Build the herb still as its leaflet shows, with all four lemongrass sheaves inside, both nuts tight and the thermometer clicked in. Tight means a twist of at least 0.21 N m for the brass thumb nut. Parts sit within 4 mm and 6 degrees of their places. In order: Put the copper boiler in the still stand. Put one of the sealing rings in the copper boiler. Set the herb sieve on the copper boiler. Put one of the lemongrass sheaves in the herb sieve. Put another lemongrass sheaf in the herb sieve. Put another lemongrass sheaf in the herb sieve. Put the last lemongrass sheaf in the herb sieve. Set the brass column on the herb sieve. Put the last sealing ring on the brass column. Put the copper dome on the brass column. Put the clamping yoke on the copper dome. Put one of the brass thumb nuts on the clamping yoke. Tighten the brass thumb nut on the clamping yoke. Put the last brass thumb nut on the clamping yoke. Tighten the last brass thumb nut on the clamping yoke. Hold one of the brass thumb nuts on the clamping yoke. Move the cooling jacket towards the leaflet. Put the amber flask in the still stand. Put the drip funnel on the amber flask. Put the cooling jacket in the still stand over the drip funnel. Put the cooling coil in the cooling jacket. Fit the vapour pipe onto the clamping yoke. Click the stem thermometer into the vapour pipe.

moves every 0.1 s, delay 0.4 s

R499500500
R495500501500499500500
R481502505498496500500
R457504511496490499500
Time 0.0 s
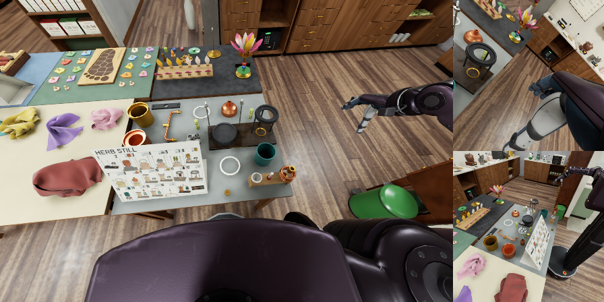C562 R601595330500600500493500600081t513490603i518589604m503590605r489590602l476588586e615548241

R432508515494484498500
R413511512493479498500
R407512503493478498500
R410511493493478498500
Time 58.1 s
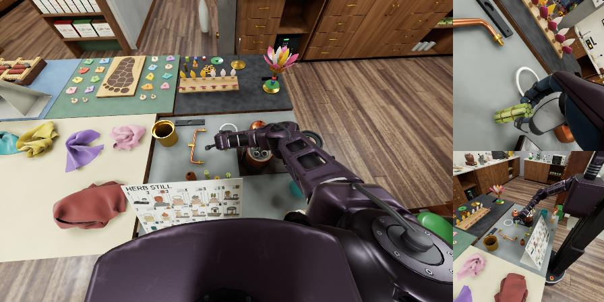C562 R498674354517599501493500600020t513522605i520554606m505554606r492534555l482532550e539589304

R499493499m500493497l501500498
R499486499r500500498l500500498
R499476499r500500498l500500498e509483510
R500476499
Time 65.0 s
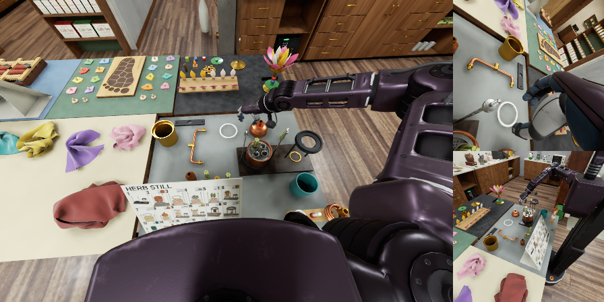C562 R516619347504599513408498538037t512514605i519564606m505565605r492534556l482533550e585545301

R469521472501479500500
R472520469501480500500
R474519467501480500500e483515506
R474519466501480500500
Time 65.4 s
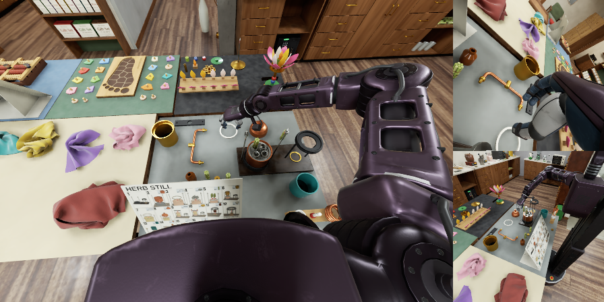C562 R502626343500599514401498514037t512514605i519564606m505565605r492534556l482533550e577550306

R475519466501480500500
R475519466501480499500
R476521467501480499500
R477524469501480500500
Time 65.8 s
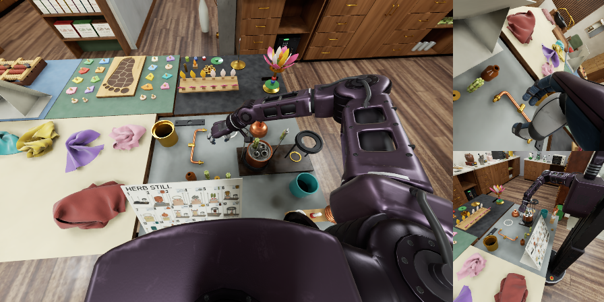C562 R489636329496599515402499481037t512514605i519564606m505565605r492534556l482533550e567559310

R480532473501483500500
R486540481500490500500e478530495
R491544488500495500500
R495541495
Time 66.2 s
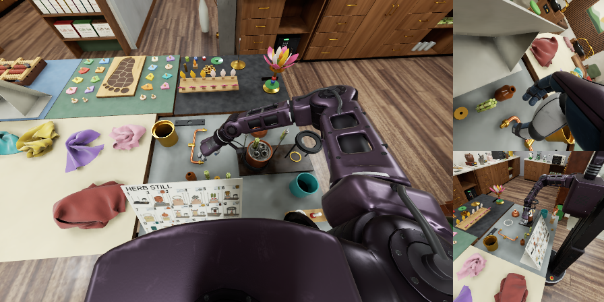C562 R481644317493599515410500456037t512514605i519564606m505565605r492534556l482533550e561565311

R498531499
R499515500
R500503500
hold
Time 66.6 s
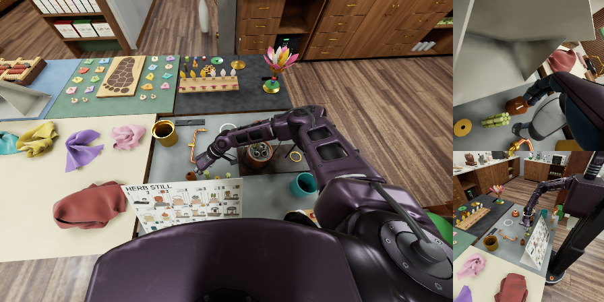C562 R475662310491599514417500444037t512514605i519564606m505565605r492534556l482533550e551582307

hold
hold
R499508501
R498515502501500500500
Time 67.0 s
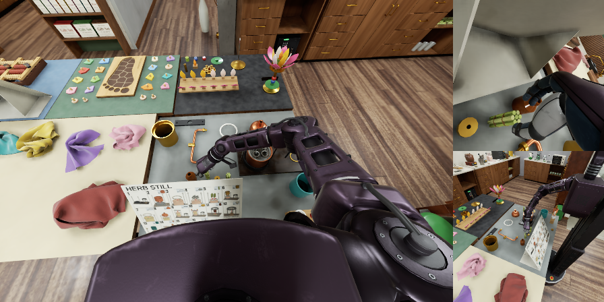C562 R475666311490599514417500444037t512514605i519564606m505565605r492534556l482533550e550585306

R497517502
R498515502
R499511501
R499507500
hold
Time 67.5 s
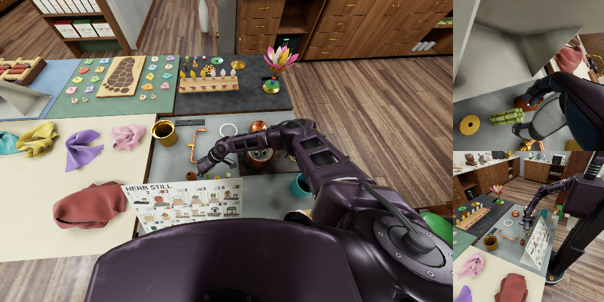C562 R475670311490598515417500444037t512514605i519564606m505565605r492534556l482533550e548589304

R499501500
R499500500
hold
Rt500506500i500494500m500495500
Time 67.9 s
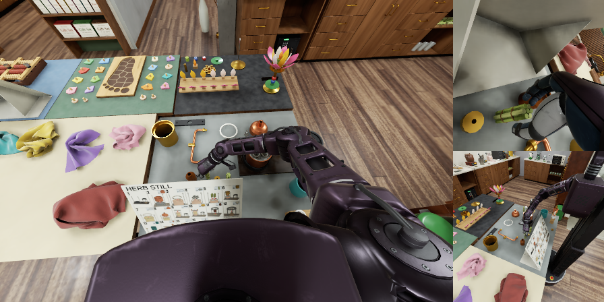C562 R475674312490598515417500444037t512514605i519564606m505565605r492534556l482533550e546592302

hold
Rt500506500i500493500m500495500
Rt500505500i500493500m500495500
Rt500505500i500493500m500495500
Rt500505500i500493500m500495500
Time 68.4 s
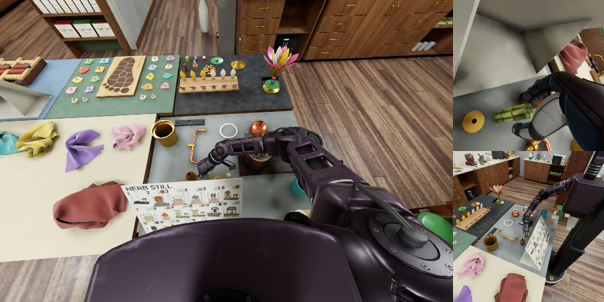C562 R475674312490598515417500444032t512517605i519561606m505562605r492534556l482533550e546592302

Rt500499500i500498499m500495500
Rm501495500
Rm501494499
Rt501509498i500495499m500499499
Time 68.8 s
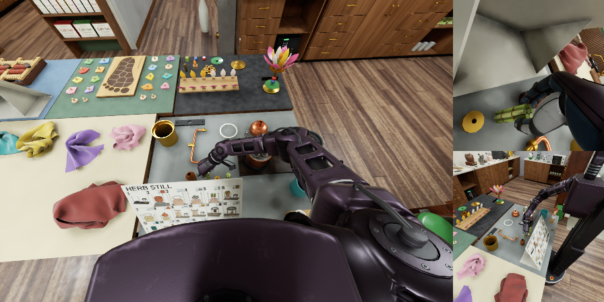C562 R475674312490598515417500444021t512522605i520554606m505556605r492534556l482533550e546592302

Rt501515497i499493499m499499499r500500498l500500498
Rt501513497i499495499l501500498
R499499499i499493498m500496498r500500497
R499496499l501500498
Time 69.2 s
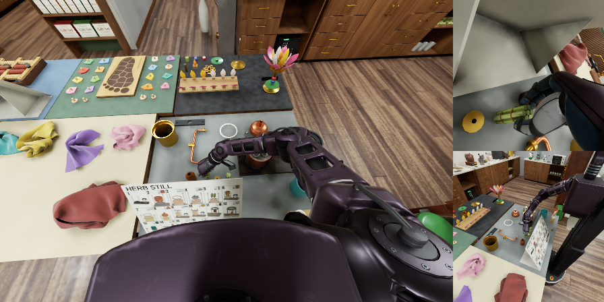C562 R475674312490598515417500444020t512520605i520552605m506551606r492534556l482533550e546592302

R499491500r500500498
R499481500r500500498l500500498e505483510
R499475499t502511497r500500498l500500498
R500482499t502512497i498492497r500500498
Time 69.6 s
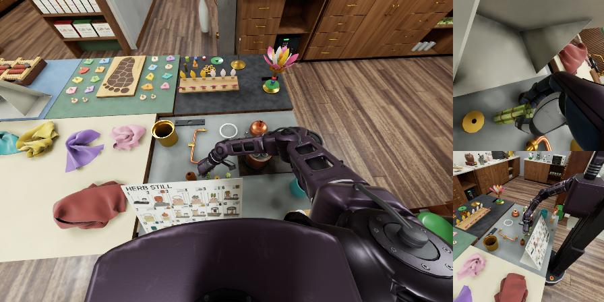C562 R475674312490598515417500444017t512523605i520552606m505553605r492534553l483533548e547591303

R500493499m500495498r500500498l500500498
Rr500500498l500501498
Rt502513497r500501498
hold
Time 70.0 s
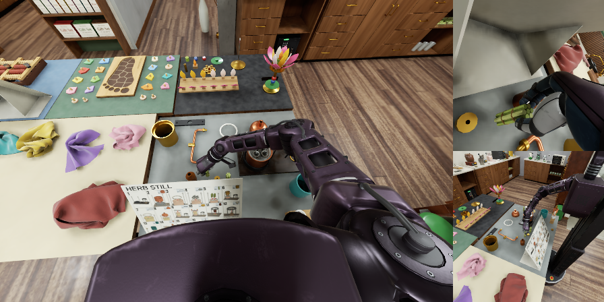C562 R474667312490598515417500444017t512523605i521552606m505553605r492534551l482533546e548586306

Ri499491498l500501499
R502487499r499501499
R509466499t503514496m499495498
R517456499500504500500i498491497e526461512
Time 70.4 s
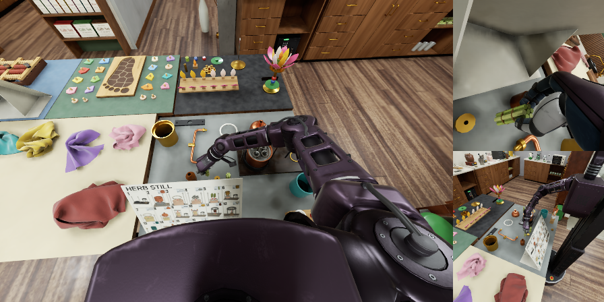C562 R475666312490598515417500444017t512523605i520552605m506553605r492534548l482534543e549584306

R524462499500510500500
R527471499499515500500
R529478498499519500500
R529483497499520500500
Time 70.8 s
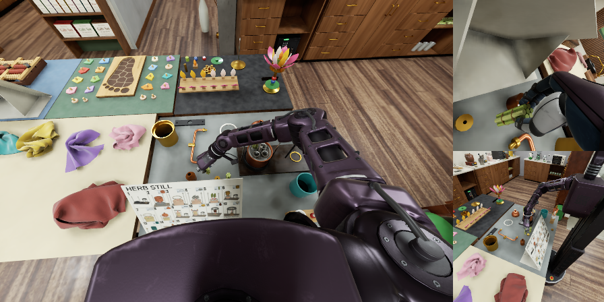C562 R478655312491598515416500446017t512523605i521552606m505552605r491535547l482535543e555575309

R530486497499520500500
R531488498499520500500
R532488499499521500500
R532489499499521500500
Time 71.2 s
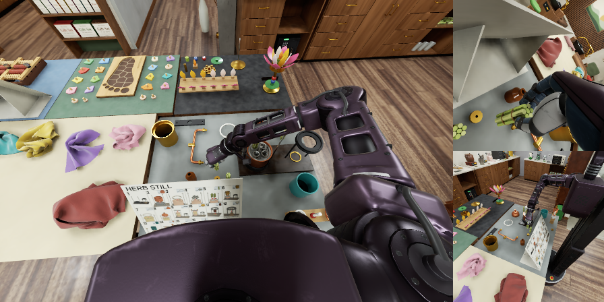C562 R489645312494598517406500465017t513523605i520552606m505552605r491535547l482535543e565565310

R532489499500520500500
R531490500500520500500
R532489501499520500500
R532489503499520500500
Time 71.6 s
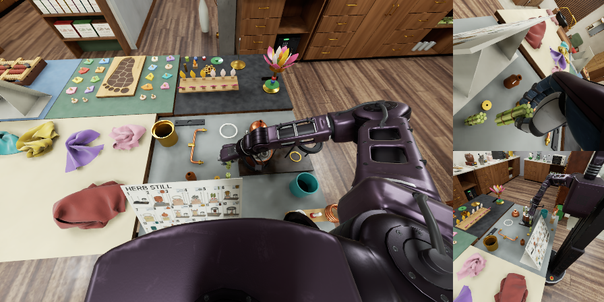C562 R504639312499599516400499498017t513523605i520552606m505552605r491535547l482535543e586567297

R531489506500520500500
R529489509500520500500
R529489512499521499500
R526489517499520499500
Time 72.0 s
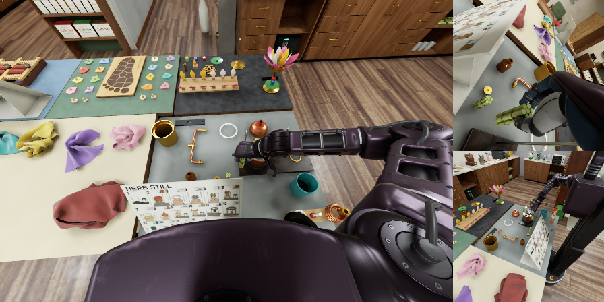C562 R518635312503599515404499527017t513523605i520552606m505552605r491535547l482535543e599566284

R523489521500520500500t501513496i498490496r500501499
R520489525500520500500
R517491528500520500500
R514493531500520500500
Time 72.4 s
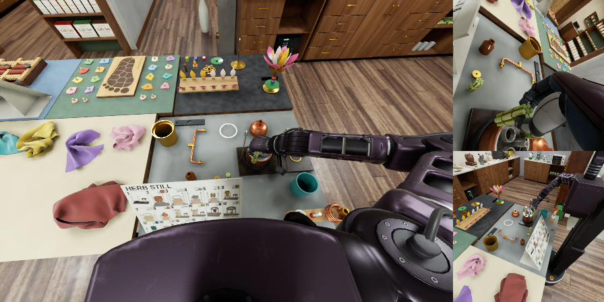C562 R531630318508599513416499554017t513523605i520552606m505552605r491535547l482535543e605564276

R512497532500520500500
R510504530500520500500e491502514
R509514526500520500500t503514497m500497499e489508514
R506523519500518499500
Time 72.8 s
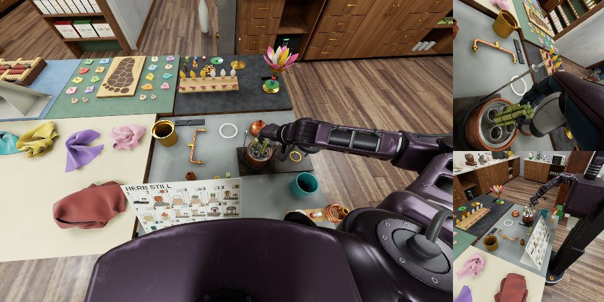C562 R539627329510599510435499576017t512522604i520551605m505552605r491536547l482535543e605563275

R503529509500515499500
R501525503500510500500
R499513500500505500500
hold
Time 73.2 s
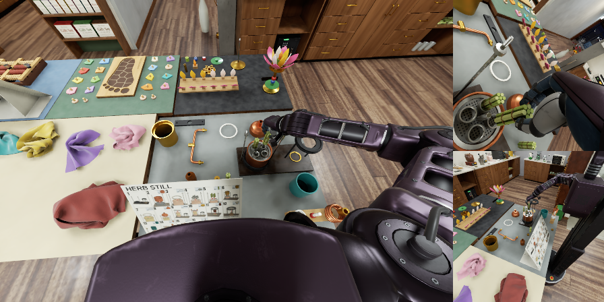C562 R543632340512599505459500591017t512523605i520551605m505552605r491536547l482535543e601566281

hold
hold
R499503500
R499506502501500499500
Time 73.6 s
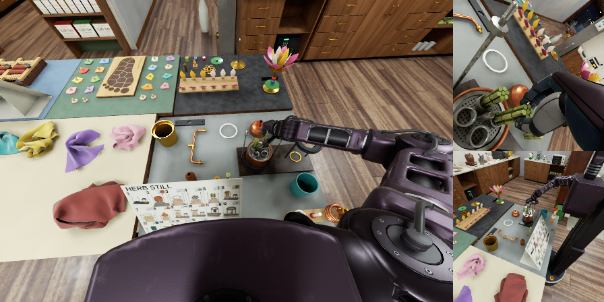C562 R543639341513599504468500595017t512523605i520552605m505552605r491536547l482535543e598571282

R498508501
R498508500
R499509500
R500509500
R500508499
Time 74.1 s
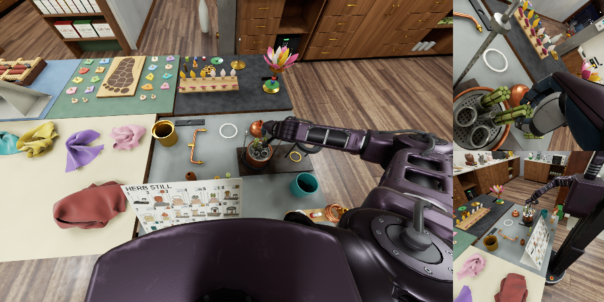C562 R543640341514599505468500595017t512523605i520552605m505552605r491536547l482535543e597572283

R499508499
hold
hold
hold
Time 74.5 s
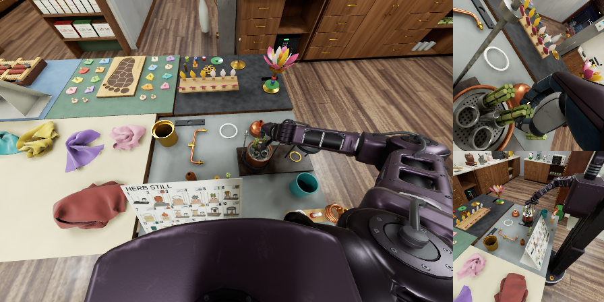C562 R543644342514599505468500595017t512523605i520552605m505552605r491536547l482535543e597573283

Rt502510498i499492498m500497499
Rt501503499i500497499m500499499
Rt500499500i500501500m500501500
Rt500497500i500503500m500503500
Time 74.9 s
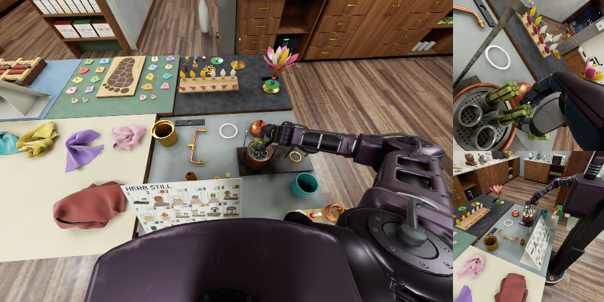C562 R543646342514599505468500595017t512523605i520552605m505552605r491536547l482535543e596575283

Rt500496500i500505500m500505500
Rt501496500i499508500m500506500r500499503l500499503
Rt501499500i500505500
Rr500499506l500499505
Rt500501500r500499503l500499503
hold
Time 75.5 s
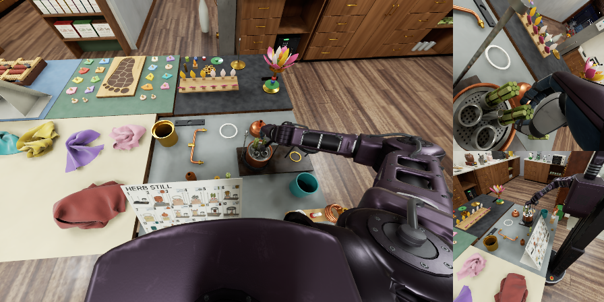C562 R543646341514599505468500595025t512519605i520556606m505556605r491536547l482535543e596575283

Rr500500502l501500501
Rt500501500l501500501
Rl501500501
R499497499500499500500t500495500i500505500m501505500r500500502l500500501
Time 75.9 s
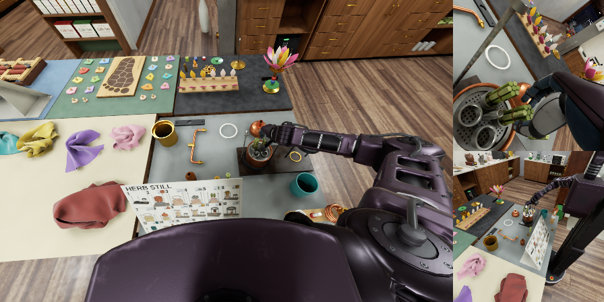C562 R543646341514599505468500595029t512518605i520560606m505560605r492534553l482533548e596575283

R499480498500496500500l500500501
R497464494500492500500l500500501
R493469482500487500500
R488487470500483499500
R486503464500480499500e509494489
R486512463500479500500
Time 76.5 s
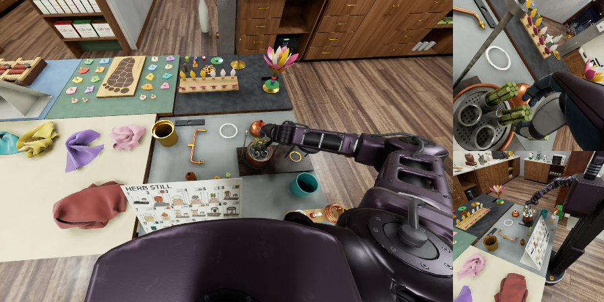C562 R543643341513599505466500594035t512515605i520563606m505563605r492534555l482533549e597573282

R487517465500480500500
R486519465500480500500
R485519467500480500500
R484520467500480500500
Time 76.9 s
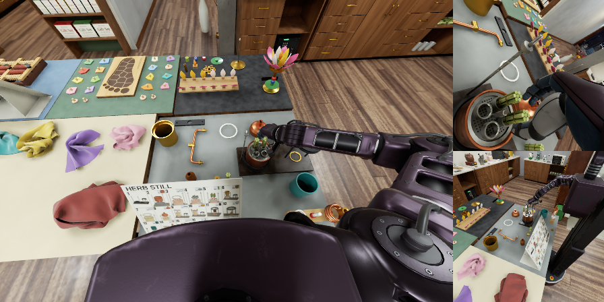C562 R539637329513599509442500582038t512514605i520565606m506565605r492534555l482533550e603568277

R482520469500480500500
R479520472500481500500
R474521477500480500500
R470520483500480500500
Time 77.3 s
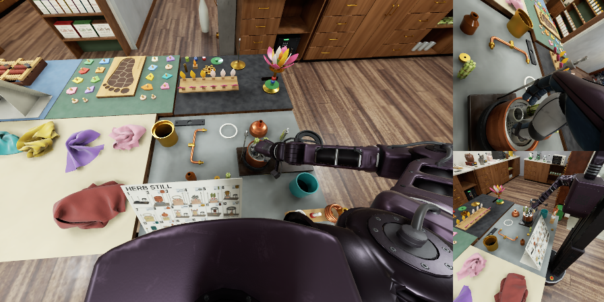C562 R534643317510599513423500564038t512514605i520565606m506565605r492534555l482533550e603570275

R466519493500480500500e475510529
R464517500500480500500
R463515506500480499500
R463514508500481499500
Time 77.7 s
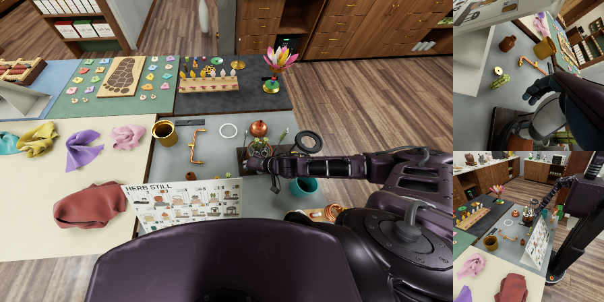C562 R524653305505599516407499536038t512514605i520565606m506565605r492534555l482533550e598577279

R469516509500484500500
R477517508500488500500
R487512504500493500500
hold
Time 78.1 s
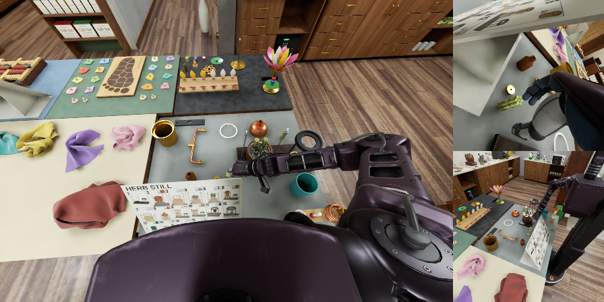C562 R511660304502599517401500511038t512514605i520565606m506565605r492534555l482533550e588579290

hold
R500499499
R499501500
R499508500
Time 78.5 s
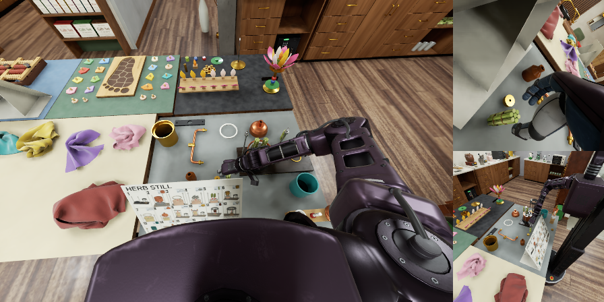C562 R501666308499599517400500493038t512514605i520565606m506565605r492534555l482533550e574579300

R499515500501501500500
R500517501
R500515501
R499510501
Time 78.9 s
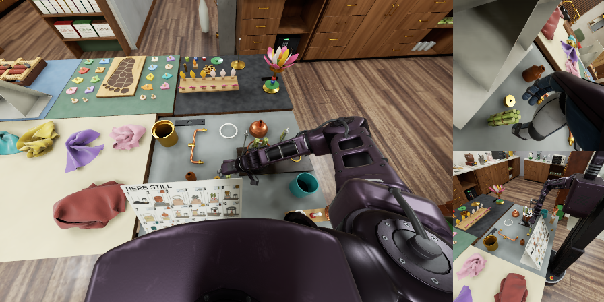C562 R501666308499599517400500493038t512514605i520565606m506565605r492534555l482533550e574580300

R499507501
R499503501
hold
hold
